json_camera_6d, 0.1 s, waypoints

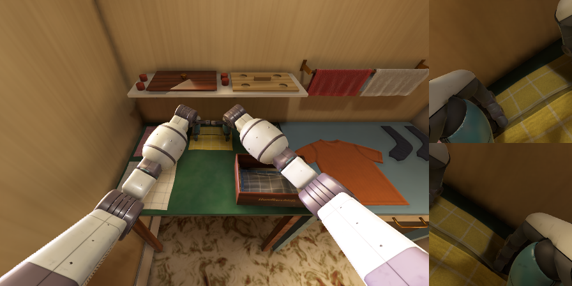R 73 -47 972, 0 69 72, 0 -72 69, 30, tips 21 29 154, 30 76 155, 6 82 155. L -107 -50 975, -1 69 72, 0 72 -69, 32, tips 21 -27 153, 30 -77 155, 6 -80 155. Base. Head 0 46. Camera 683, 0 -70 -72
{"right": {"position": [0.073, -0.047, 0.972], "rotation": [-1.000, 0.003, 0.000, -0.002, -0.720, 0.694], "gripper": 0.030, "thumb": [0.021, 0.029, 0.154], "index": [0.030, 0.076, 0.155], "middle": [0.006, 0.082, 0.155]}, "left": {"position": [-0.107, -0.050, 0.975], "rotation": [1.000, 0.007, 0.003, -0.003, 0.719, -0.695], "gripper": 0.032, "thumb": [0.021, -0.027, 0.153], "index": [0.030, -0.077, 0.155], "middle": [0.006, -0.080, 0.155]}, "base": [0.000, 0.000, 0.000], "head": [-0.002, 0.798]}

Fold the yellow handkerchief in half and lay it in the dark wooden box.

{"right": {"position": [0.074, -0.046, 0.975], "rotation": [-1.000, 0.004, 0.002, -0.002, -0.724, 0.690], "gripper": 0.012, "thumb": [0.021, 0.039, 0.154], "index": [0.030, 0.066, 0.155], "middle": [0.006, 0.073, 0.155]}, "left": {"position": [-0.107, -0.048, 0.978], "rotation": [1.000, 0.008, 0.004, -0.003, 0.725, -0.689], "gripper": 0.015, "thumb": [0.021, -0.036, 0.154], "index": [0.030, -0.067, 0.155], "middle": [0.006, -0.072, 0.155]}, "base": [0.001, 0.000, 0.000], "head": [-0.005, 0.799]}
